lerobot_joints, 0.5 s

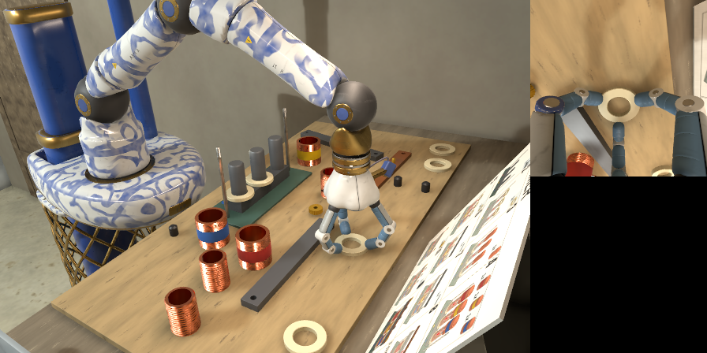R joints -13 50 1 73 -1 56 53, 616 130 19, 0 0 -100, 77 -64 0, 48, tips 0 -33 137, 28 16 135, -28 16 135. Torso joints 531. Base. Camera 993 -407 498, -65 60 -46, 71 70 -9
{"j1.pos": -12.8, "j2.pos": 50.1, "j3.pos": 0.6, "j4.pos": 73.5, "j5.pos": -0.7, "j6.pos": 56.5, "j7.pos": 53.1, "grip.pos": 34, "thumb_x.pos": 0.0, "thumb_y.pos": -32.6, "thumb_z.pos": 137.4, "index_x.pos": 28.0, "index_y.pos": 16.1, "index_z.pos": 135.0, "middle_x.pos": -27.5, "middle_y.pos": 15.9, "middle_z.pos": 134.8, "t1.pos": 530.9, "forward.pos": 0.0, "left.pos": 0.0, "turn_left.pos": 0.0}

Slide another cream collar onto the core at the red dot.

{"j1.pos": -12.9, "j2.pos": 46.5, "j3.pos": 1.0, "j4.pos": 74.1, "j5.pos": -1.0, "j6.pos": 59.4, "j7.pos": 51.9, "grip.pos": 23, "thumb_x.pos": 0.0, "thumb_y.pos": -26.0, "thumb_z.pos": 134.9, "index_x.pos": 16.6, "index_y.pos": 9.9, "index_z.pos": 129.3, "middle_x.pos": -17.6, "middle_y.pos": 11.3, "middle_z.pos": 130.9, "t1.pos": 531.0, "forward.pos": 0.2, "left.pos": -0.1, "turn_left.pos": 0.0}
